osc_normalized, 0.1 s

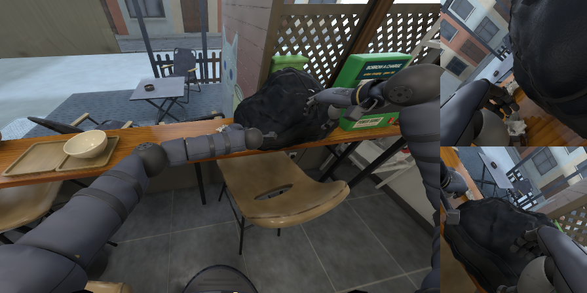R 544 -320 1214, 30 -13 -95, 85 49 20, 56, tips 15 11 124, 21 82 126, 4 83 125, -12 83 122, -27 85 109. L 644 -62 1024, 29 18 -94, -93 -19 -32, 36, tips 15 -20 124, 21 -70 125, 4 -72 125, -12 -71 122, -28 -73 109. Base. Head 0 45. Camera 131 0 1495, 71 0 -71, 0 -100 0

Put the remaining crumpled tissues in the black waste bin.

[0.000, 0.000, 0.000, 0.000, 0.000, 0.000, -0.17, 0.000, 0.000, 0.000, 0.000, 0.000, 0.000, 0.000, 0.000, 0.000, 0.000, 0.000, 0.000, 0.000, 0.000, 0.000, 0.000, 0.000, -0.004, 0.000, 0.000, 0.000, 0.39, 0.000, -0.007, 0.000, 0.000, 0.008, 0.000, 0.000, 0.008, 0.000, 0.000, 0.010, 0.000, 0.000, 0.009, 0.000, 0.000, 0.000, 0.000, 0.000, 0.000]
